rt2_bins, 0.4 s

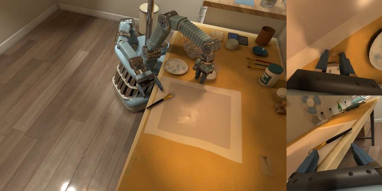R 297 615 757, 4 99 -16, 97 -8 -22, 94. L 5 657 770, 0 0 -100, 4 -100 0, 33. Camera 734 1226 1580, -35 -56 -75, -88 47 5

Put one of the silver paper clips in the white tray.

0 128 128 128 128 128 128 0 128 126 124 127 128 104 182
